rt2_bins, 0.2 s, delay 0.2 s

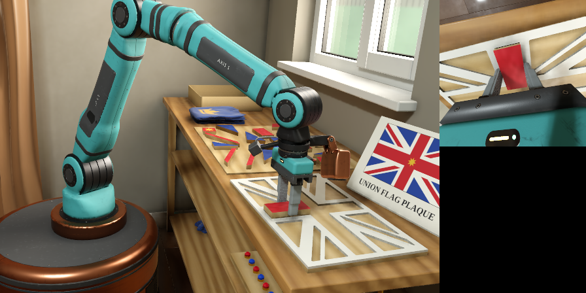R 221 -784 783, 0 0 -100, 33 94 0, 46. Camera -480 -1409 1202, 59 75 -30, 79 -61 5

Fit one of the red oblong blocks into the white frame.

0 128 128 127 128 128 128 115
